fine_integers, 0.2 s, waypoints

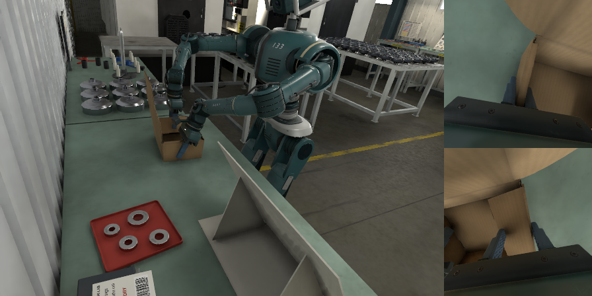R 485 -113 921, 6 1 -100, -8 -100 -1, 54. L 518 82 878, 42 -2 -91, -4 -100 1, 10. Base. Camera 810 992 1454, -41 -77 -49, -90 42 9
48509,-11334,92099,-31307,1219,-899,5406,51814,8196,87804,30503,-603,6746,1033,0,0,0

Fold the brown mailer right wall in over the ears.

49448,-11661,89975,-31287,1203,-3258,4996,51798,8033,86891,30542,-621,6891,967,2,4,2
